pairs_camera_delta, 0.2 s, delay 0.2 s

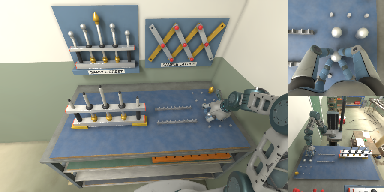R 406 113 799, -3 36 93, 76 62 -21, 26, tips 0 -22 157, 23 0 157, 0 23 158, -23 0 158. Base. Head -4 43. Camera 683, 0 -73 -68

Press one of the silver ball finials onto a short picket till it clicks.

position x=-5 y=-23 z=-12 grip=-15 thumb thumb_x=+0 thumb_y=+10 thumb_z=-4 index index_x=-12 index_y=+0 index_z=-5 middle middle_x=+0 middle_y=-15 middle_z=-7 ring ring_x=+14 ring_y=+0 ring_z=-7 | base forward=+0 left=+0 turn_left=+0.0
